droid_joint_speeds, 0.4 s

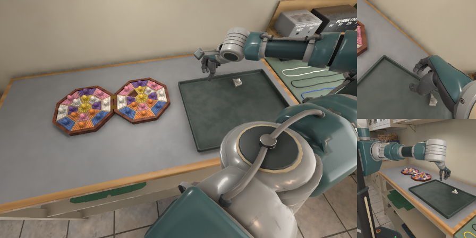R joints 70 110 -87 117 56 -48 58, 373 -519 876, 1 0 -100, 84 -55 1, 36, tips 15 21 125, 23 72 125, 6 72 125, -10 40 66, -22 40 59. Torso joints 634. Base. Head -46 57. Camera 99 -56 1341, 38 -39 -84, -72 -69 0

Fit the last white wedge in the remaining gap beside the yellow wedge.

[-0.08, 0.34, -0.18, -0.32, 0.43, 0.50, -0.61, 0.63, 0.000, 0.000, 0.000, 0.000, 0.000, 0.000, 0.000, 0.000, 0.000, 0.000, 0.000, 0.000, 0.000, 0.000, 0.000, 0.000, 0.000, 0.000, 0.000, 0.00, 0.00]
